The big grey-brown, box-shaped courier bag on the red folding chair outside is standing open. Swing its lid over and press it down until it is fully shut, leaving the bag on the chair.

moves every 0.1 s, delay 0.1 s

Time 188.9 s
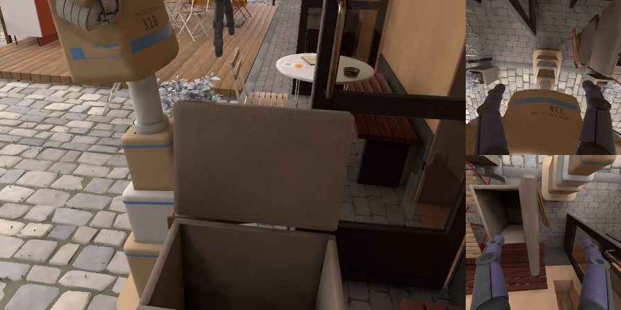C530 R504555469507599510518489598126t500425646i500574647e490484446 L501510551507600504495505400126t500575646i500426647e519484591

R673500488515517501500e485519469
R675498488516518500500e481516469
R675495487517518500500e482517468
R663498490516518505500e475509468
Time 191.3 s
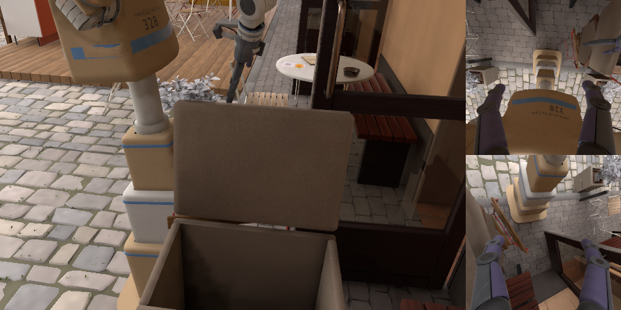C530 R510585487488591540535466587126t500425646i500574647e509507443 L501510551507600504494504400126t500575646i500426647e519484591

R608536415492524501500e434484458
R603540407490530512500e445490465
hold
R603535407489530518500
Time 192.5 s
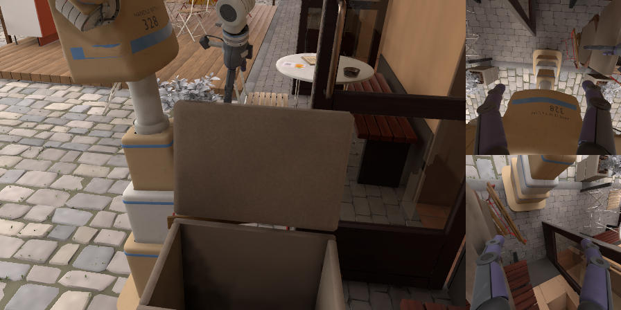C530 R510588486502591542527459587126t500425646i500574647e500501438 L501510551507600504494505400126t500575646i500426647e519484591

hold
hold
hold
R589538392491527520500
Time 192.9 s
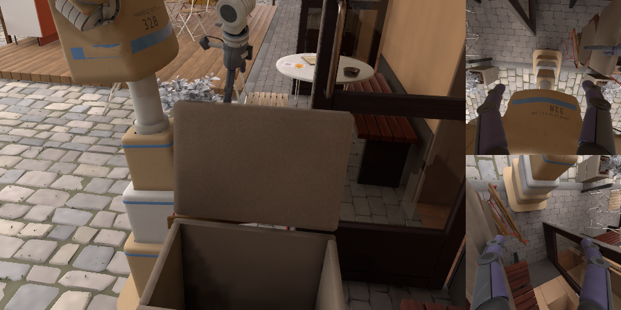C530 R509588486502591542527460587126t500426646i500574647e501501438 L501510551507600504495505400126t500575646i500426647e519483591

R582536383495523520500t500498499e435505455
R584526381497519515500e426506454
R590511382496516509500e417501457
R591507386494515505500e414497464
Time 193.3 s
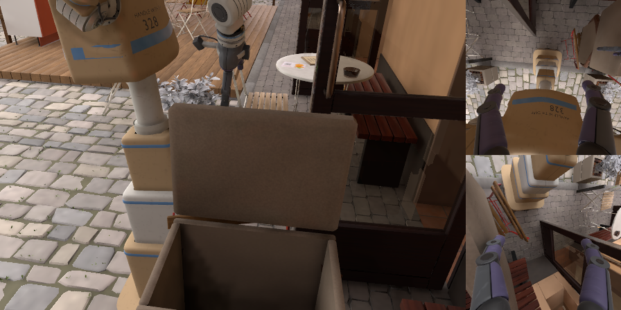C530 R508581472506588547523453585126t500426646i500574647e494502432 L501510551507600504495505400126t500575646i500426647e519484591

R590523397495512504500t500497499e418499471
R583552409498508509500t500499500e431510473
R573583422499502515500e445523472
R566604435499497519500t500501501e456532470
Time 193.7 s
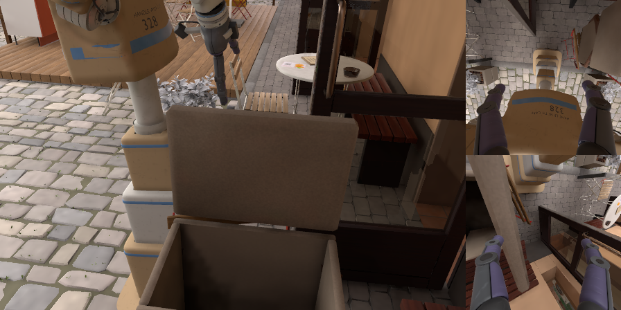C530 R505570454522586546517450585126t500424646i500574647e479496428 L500510551507600504495505400126t500575646i500426647e519484591

R551617439498497522500t500501500e456537469
R554603441496498515500e443535470
R579578447491492500500e437524476
R602554449484487491500e440511485
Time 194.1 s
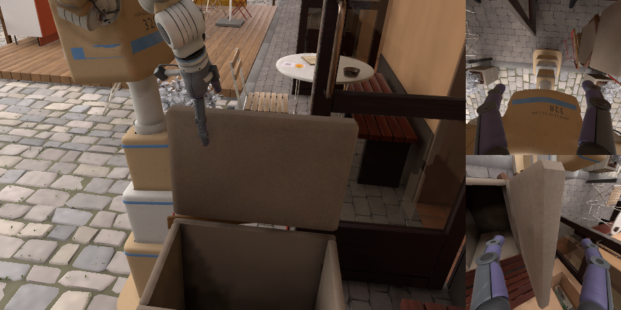C530 R496588440523588542512455588126t500425646i500574647e475501424 L501510551507600504495505400126t500575646i500426647e519484591

R618541447477486487500e440507490
R630524450474483484500e439506494
R609544425472485491500e441518493
R587573446477480498500i500473515e450524496
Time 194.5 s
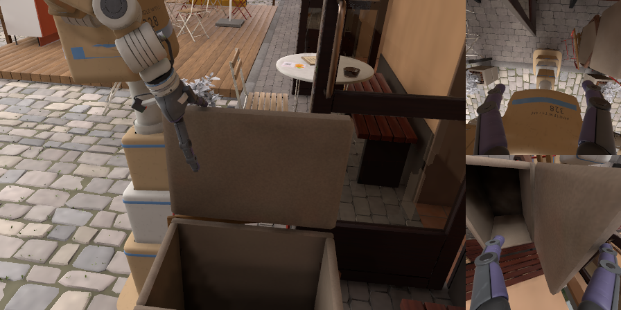C530 R490600429540586532505463593126t500425646i500608623e458509418 L501510551507600504495504400126t500575646i500426647e519484591

R647479478481482493500i500449533e515421534 L650463472475503506500e482464551
R647479478480481493500i500441534e516418534
Ri500433534e506439528
R646481470i500425532 L648462469
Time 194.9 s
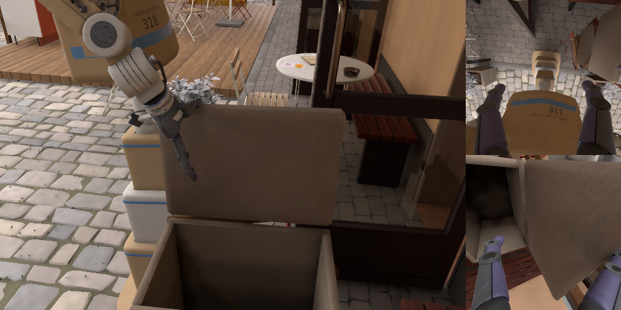C530 R488603433540582541504453588126t500425646i500610621e461509418 L501510551508600503495503400126t500575646i500426647e520483592

Ri500421531
Ri500419530 L650462471477504508500
R647482468i500420529 L651462470
R648481469478485494500
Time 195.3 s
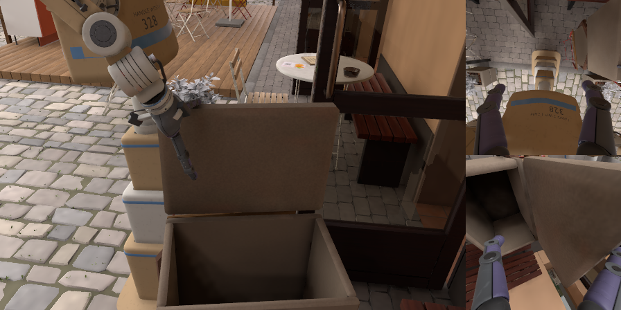C530 R488603433540582541504454588126t500425646i500608623e462508418 L500510551508600502494503400126t500575646i500426647e520483592

R648480468i500420529
R648479468
R648478467
R649478467
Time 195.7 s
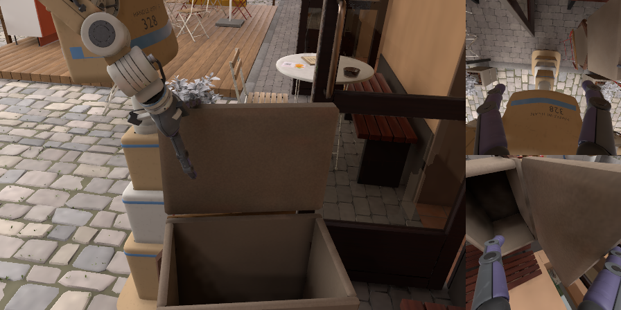C530 R488603433540582542504453588126t500425646i500606625e461508418 L500510551508600502495503400126t500575646i500426647e520483592

R649477467
hold
R649478467
R648472468t500505500i500449522e489450527
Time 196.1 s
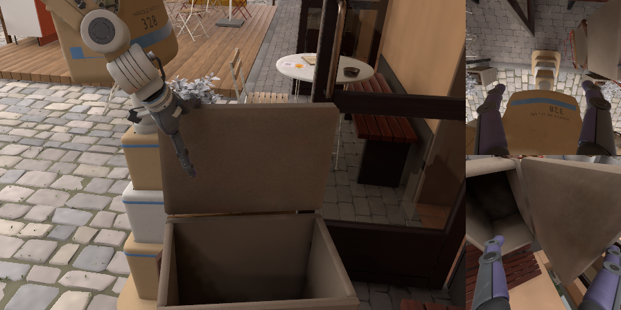C530 R488601433540582542504453588126t500425646i500603628e461507418 L500510551508600502495503400126t500575646i500426647e520483592

R644458471477485495500i500461519e485438535
R641451470479487498500i500467517e484434539 L653462470
R647455466483492500500e489444535
R655466461487497503500t500501500i500485504e494458527
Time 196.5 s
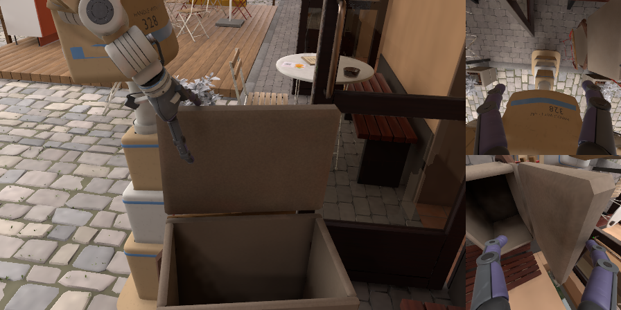C530 R488592433538582542508452587124t500431646i500571646e462500422 L500510551508600502494503400126t500575646i500426647e520483592

R657478461492500506500e498470519
R655491464496503508500t500502500i500495500 L652461472
R651504467498506511500i500495500
R646513470500508513500t500503500i500495500
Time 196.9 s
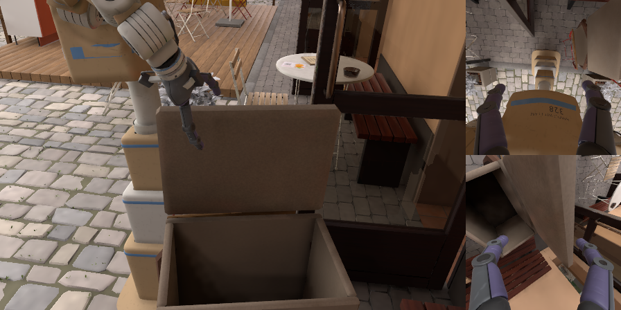C530 R496583430538580546526443578115t500432646i500564647e467500423 L500510551508600502494503400126t500575646i500426647e520483592

R640523472502511516500t500504500i500495500
R633533475504513519500t500504500i500495500
R627541476505515521500t500504500i500495500
R622548477506518523500t500504500i500495500
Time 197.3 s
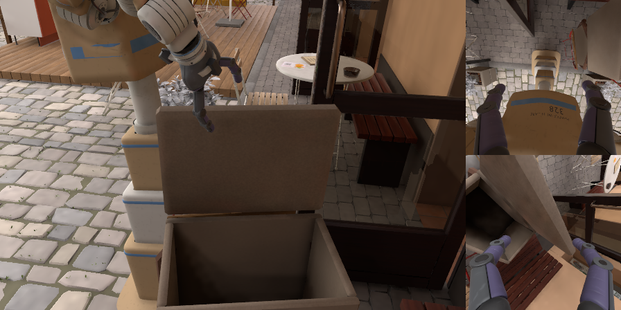C530 R505574432536578551550437560103t500438646i500557646e474501423 L500510551508600502494503400126t500575646i500426647e520483592

R618554477506521525500t500504500i500495500
R616559478506522526500t500503500i500494500
R614563478506523526500t500503500i500494500e468508489
R612568477506524526500t500504500i500494500e465509487
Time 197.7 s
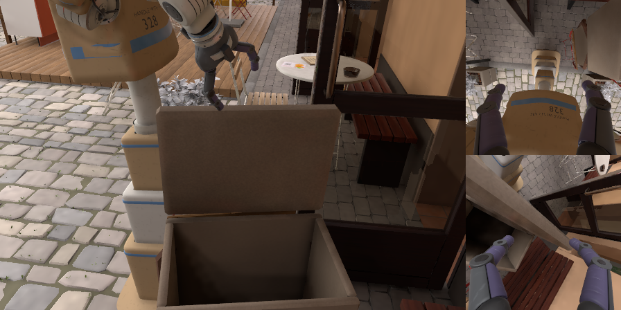C530 R511569439536578551566440545093t500442646i500551646e476500425 L500510551508600502494503400126t500575646i500426647e520483592

R611572476505524526500t500504500i500494500e465510486
R612571475502525526500t500504500i500494500e468506488
R612572470500526525500t500504500i500495500e468504488
R611573462497526524500t500504500i500495500
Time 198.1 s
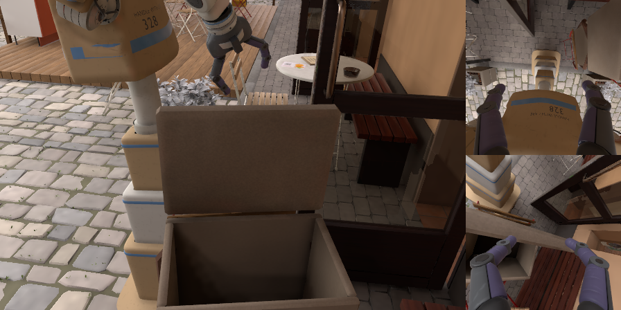C530 R516568450534581547583451525081t500447646i500544646e480496429 L500510551508600502494503400126t500575646i500426647e520483592

R611573457493526523500t500505500i500495500
R611572448491529523500t500505500i500495500
R614570439489531521500t500505500i500495500e479499491
R617568431487532520500t500504500i500495500e483498492
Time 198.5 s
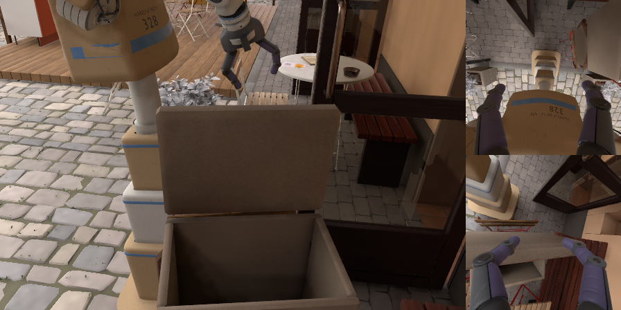C530 R522573462533587536592462506070t500452646i500539646e488492435 L500510551508600502494503400126t500575646i500426647e520483592

R615567420486535520500t500504500i500495500e482502487 L651461472
R610561409487535519500t500505500i500495500e474506477
R601553401490530516500t500505500i500495500
R595546397492527515500t500505500i500495500
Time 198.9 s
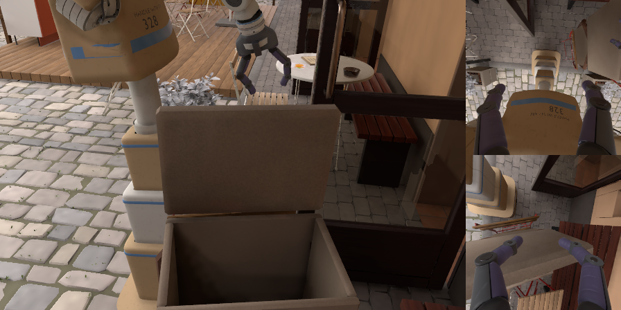C530 R530580469532592522595468493059t500458646i500533646e499494442 L501510551508600502494503400126t500575646i500426647e520483592

Rt500505500i500495500
R593543395t500505500i500495500
Rt500505500i500495500
Rt500505500i500495500
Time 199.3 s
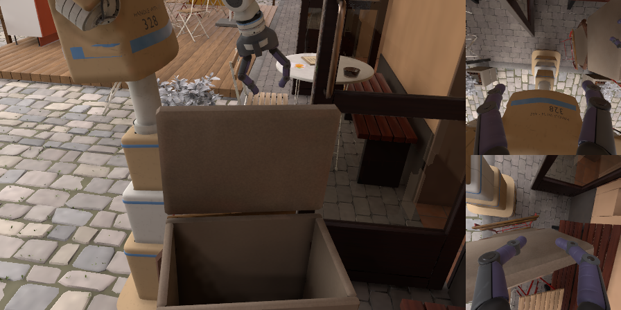C530 R530581469532592522595468492046t500465646i500527646e500495443 L500510551508600502494503400126t500575646i500426647e520483592

R594543395493526515500t500505500i500495500
R594542396t500505500i500495500
R595541396493527515500t500505500i500495500
Rt500505500i500495500
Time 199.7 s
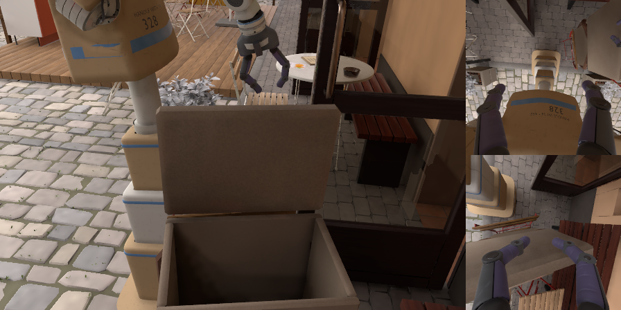C530 R530580470532592522595469492035t500470646i500522646e500495443 L500510551508600502494503400126t500575646i500426647e520483592

Rt500505500i500495500
Rt500505500i500495500
Rt500505500i500495500
Rt500505500i500495500
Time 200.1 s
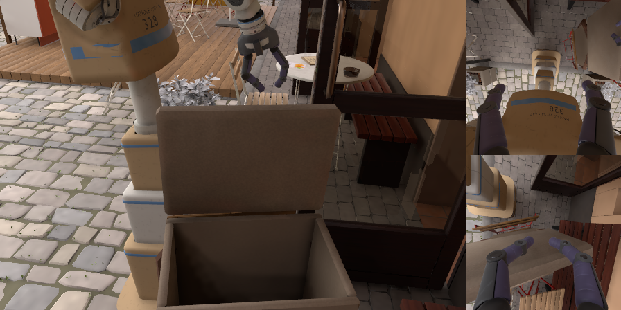C530 R530580470532592522595469491023t500477646i500516646e500495443 L500510551508600502494503400126t500575646i500426647e520483592

Rt500505500i500495500
Rt500505500i500495500
Rt500505500i500495500
Rt500505500i500495500
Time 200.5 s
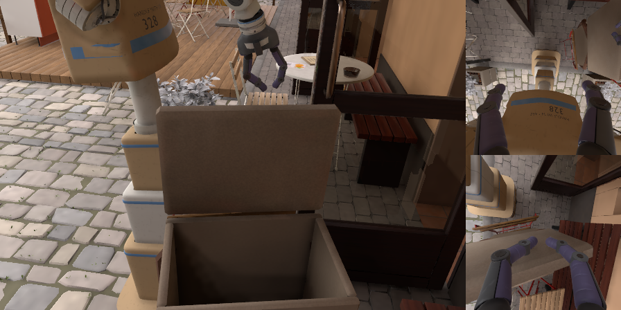C530 R530580470532592522595469491010t500484646i500510647e500495443 L500510551508600502494503400126t500575646i500426647e520483592

Rt500505500i500495500
Rt500505500i500495500
Rt500505500i500497500
R592549394492525516500t500505500
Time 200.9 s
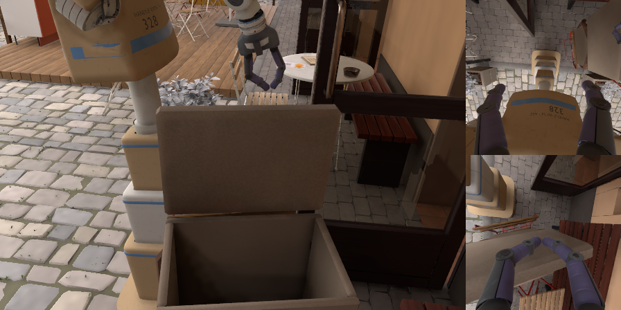C530 R530580470532592522595469491000t500489646i500505647e500495443 L500510551508600502494503400126t500575646i500426647e520483592

R589561394492524517500t500506500
R583569394491521518500t500504498i500493497
R577569392491519519500t500507497i500489495
R571564386491518520500t500503498i500493497
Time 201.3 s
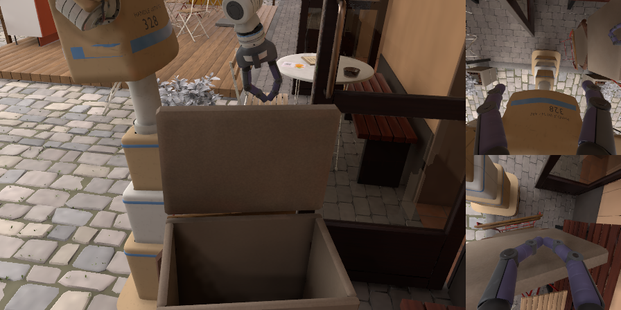C530 R527591468527594520596474495000t500492646i500505647e503499442 L500510551508600502494503400126t500575646i500426647e520483592

R569557378491517520500
R564552377492516517500
R557544379494515510500
R551538382495514502500i500495497e402495444
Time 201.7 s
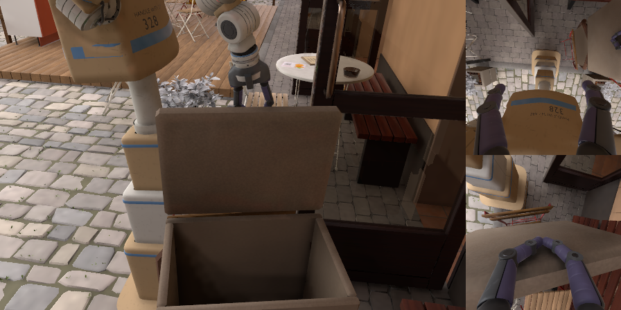C530 R521596453525595519597475494000t500492646i500505647e498501436 L501510551508600502494503400126t500575646i500426647e520483592

R550543396498514499500t500503498e399499451
R551562423504512500500i500495498e410512457
R563577457508505499500e430525463
R594559482507498492500t500507497i500489495e445523472
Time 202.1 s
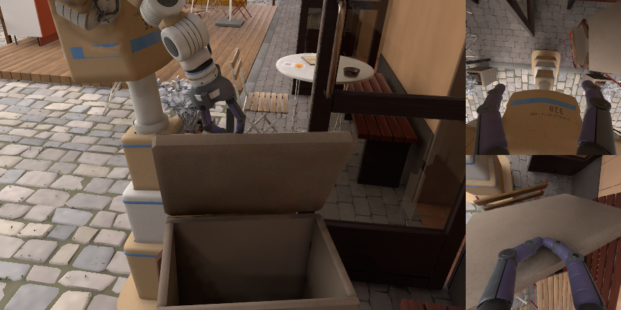C530 R504601430537592515591467475000t500492646i500505647e482499427 L500510551508600502494503400126t500575646i500426647e520483592

R637514488498490480500t500517491i500475485e452505487
R665479484490486474500t500527483i500463472e454493495 L651461473
R676460478484485473500t500529482i500460469e452491498
R641490465485485486500t500528482e450502496
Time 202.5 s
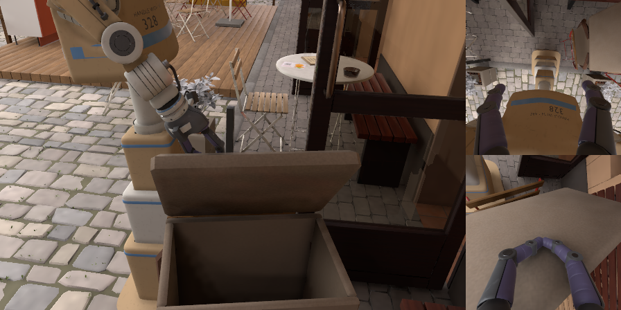C530 R500608426553583518583454468000t500494645i500503646e469508419 L500510551508600502494503400126t500575646i500426647e520483592

R604530473489487502500e453514495
R592540494493488512500e466511499
R599531522501490514500e478510501 L652461474
R596515512503494517500e483493503 Le477465545
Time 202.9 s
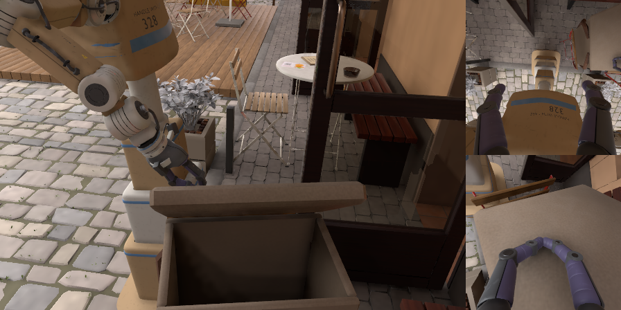C530 R487633431549583526585460466000t500494645i500504646e451535413 L500510551508600502495503400126t500575646i500426647e520484592

R578503493499495523500e485474504
R518538486498494540500e481463504
R495550487498493545500e478466505
R528528484496492534500e477466505
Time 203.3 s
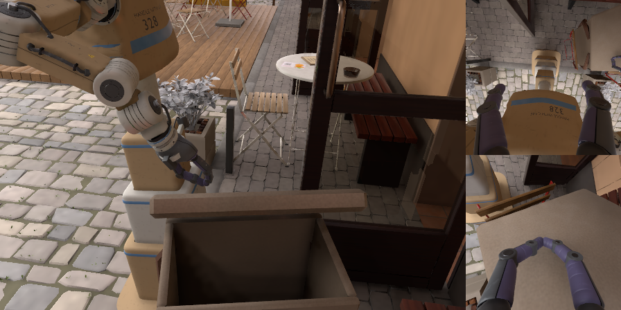C530 R490627431545585527586466462000t500494645i500504646e451537413 L500510551508600502494503400126t500575646i500426647e520483592

R573507478494491517500t500522487i500467477e474466505
R603493476493491506500t500515491i500475484e473467506
R610494478495493504500t500509495i500484491e469469506
R598511484498494509500t500502498i500494497e468472506
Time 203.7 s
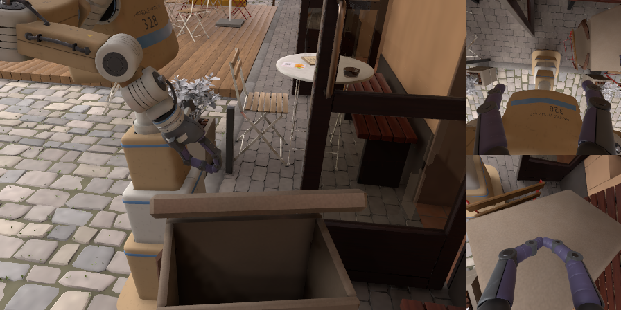C530 R499612426554582519582454466000t500493645i500504646e451536413 L500510551508600502495503400126t500575646i500426647e520483592

Rt500499499i500499499
hold
hold
hold
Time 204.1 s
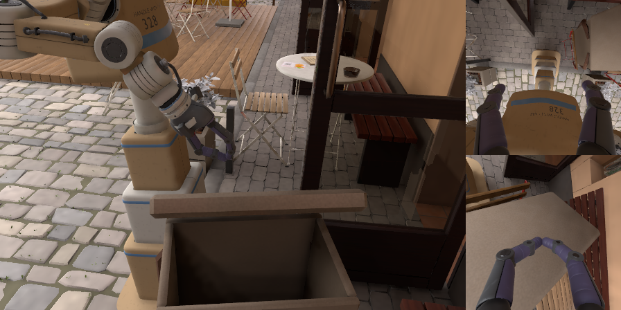C530 R505604424560578516578446468000t500491645i500505646e451536413 L500510551508600502494503400126t500575646i500426647e520483592

hold
R570550495
Rt500498501i500503501
hold
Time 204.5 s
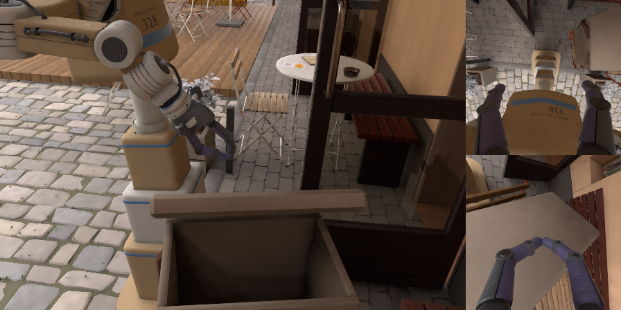C530 R505604424561578517578446468000t500490645i500505646e451536413 L500510551508600502494503400126t500575646i500426647e520483592

Rt500499501i500502501
Rt500501500
R567552494t500502500i500499500
R565557485503495523500t500498500i500500499
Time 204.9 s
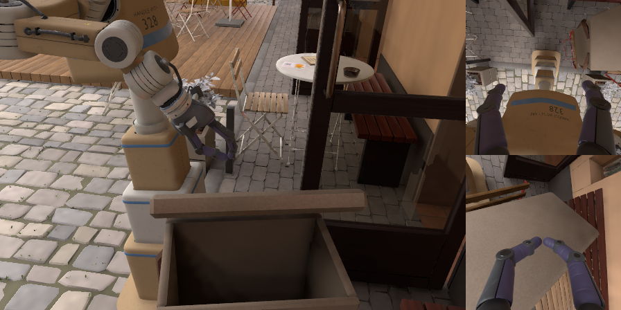C530 R505604424561578516578446468000t500490646i500507647e451536413 L500510551508600502494503400126t500575646i500426647e520483592

R561563474501496523500t500509495i500484491
R557568467500497523500t500520488i500470480
R551571466500497524500t500527483i500463471
R545574466500498526500t500520488i500471480
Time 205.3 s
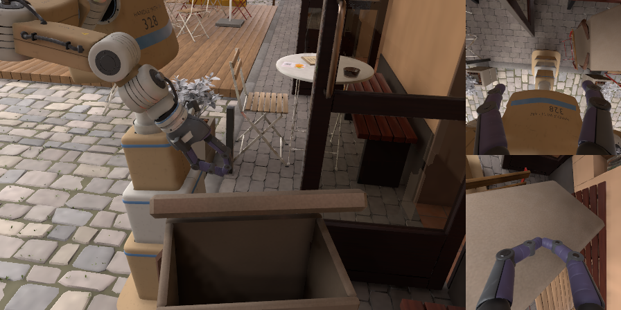C530 R503610415560579512578445470000t500492644i500502644e451536413 L500510551508600502494503400126t500575646i500426647e520483592

R538578467501499527500t500513493i500480488
R530581469501499528500t500506496i500489494
R519585471501500530500t500499499i500498499
R508589474502502532500t500497500i500503501
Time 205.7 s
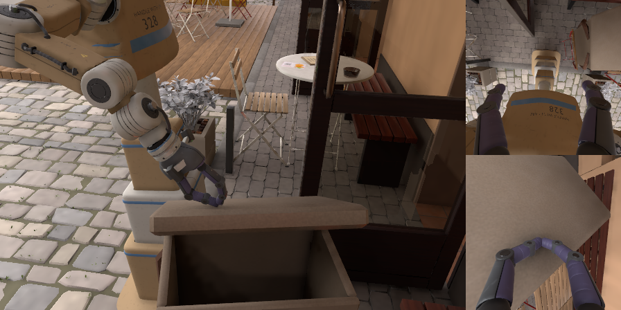C530 R501621403560580505578443474000t500491644i500503644e452539413 L500510551508600502494503400126t500575646i500426647e520483592

R503588475502503532500t500497501
R496588476502503533500
R493583478502505533500t500505499i500493497
R491577480503506533500t500516492i500477486
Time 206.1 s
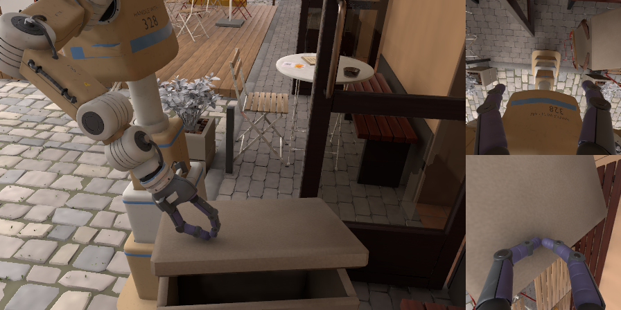C530 R497635394559581498578442479000t500489644i500505645e455544413 L500510551508600502494503400126t500575646i500426647e520483592

R490570482503507532500t500525485i500466474
R489564483504508531500t500519489i500473481
R487558484504508531500t500512494i500482489
R487552483504508532500t500505497i500490495
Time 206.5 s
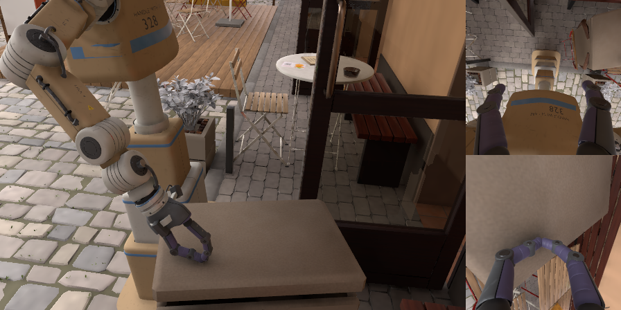C530 R494646391559581493579441481000t500492643i500502643e457549414 L500510551508600502494503400126t500575646i500426647e520483592

R487549484505509532500t500498500i500499500
R488545484t500495501i500504502
R488543484506509531500
Rt500505498i500488493
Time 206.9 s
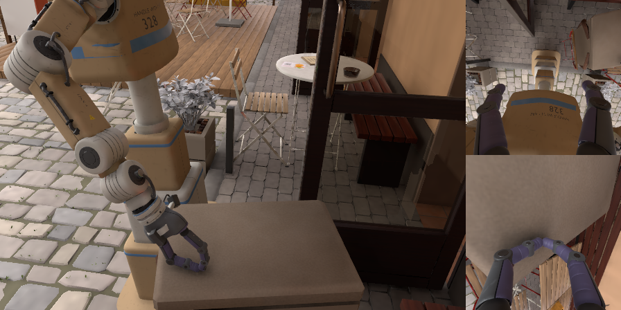C530 R492651390558581490579441482000t500492641i500506645e458552414 L500510551508600502494503400126t500575646i500426647e520483592

Rt500512493i500472480
Rt500515490i500465471
Rt500511492i500469476
R507526484508512528500t500509496i500472481
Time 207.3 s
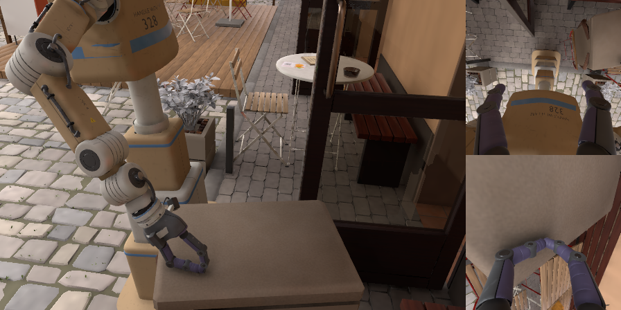C530 R492652389557581490579442482000t500497638i500505644e458553415 L500510551508600502494503400126t500575646i500426647e520483592

R507516488509511529500t500493507i500490497
R505510493509508530500t500457514i500534510
R506507498509505530500t500435508i500568504
R511504503509503530500t500439499i500568500
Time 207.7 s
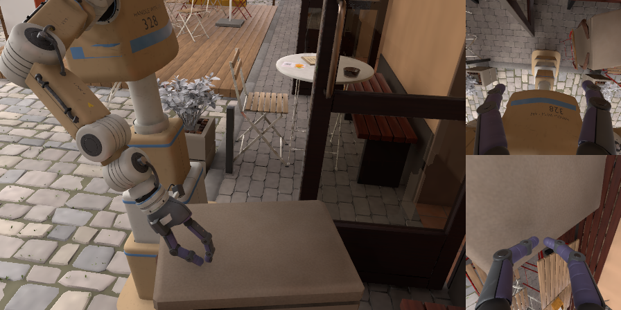C530 R494642389558581489578441478030t500472650i500518651e457548414 L500510551508600502494503400126t500575646i500426647e520483592

R523500506509500528500t500467494e459439503
R550487507508498521500t500487496e461435506
R578469509507495514500i500505498e465433509
R611443509505494504500e466428514
